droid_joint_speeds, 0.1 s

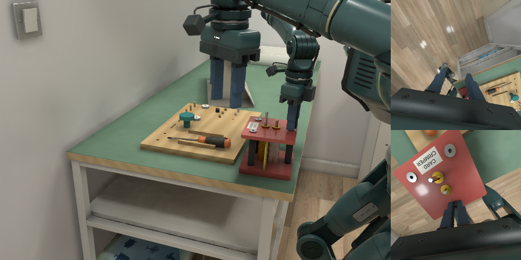R joints 106 12 -101 123 -81 76 131, 278 7 932, 1 0 -100, -39 -92 0, 9. L joints 130 63 -109 98 -69 105 78, 423 345 1105, 0 -1 -100, 69 -73 0, 46. Torso joints 355. Base. Camera 351 989 1310, 18 -90 -39, -98 -20 1

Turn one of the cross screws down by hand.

[-0.03, 0.04, -0.05, -0.02, 0.02, -0.08, -1.35, 0.77, -0.03, 0.01, -0.01, 0.02, -0.02, -0.03, 0.00, 0.58, 0.015, 0.000, 0.000, 0.00]
